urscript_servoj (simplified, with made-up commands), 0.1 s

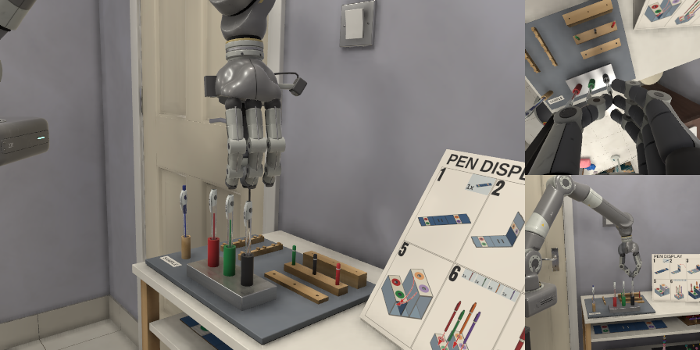R joints -2 34 -25 94 -6 58 32, 632 -207 981, 6 -14 -99, 29 -94 15, 0, tips 0 -12 176, 30 6 177, 0 11 178, -30 8 177. Torso joints 751. Base. Camera 648 -931 1118, 1 98 -19, 100 0 3
servoj([-0.0277, 0.5856, -0.4388, 1.6326, -0.1038, 1.0178, 0.5626])
rq_move(255)
set_thumb([0.000, -0.012, 0.176])
set_index([0.030, 0.006, 0.177])
set_middle([0.000, 0.011, 0.178])
set_ring([-0.030, 0.008, 0.177])
set_torso([0.751])
set_base([0.000, 0.000, 0.0000])

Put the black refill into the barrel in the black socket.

servoj([-0.0228, 0.6073, -0.4301, 1.6521, -0.0783, 0.9665, 0.5735])
set_thumb([0.000, -0.008, 0.174])
set_middle([0.000, 0.007, 0.177])
set_base([0.000, 0.000, 0.0001])
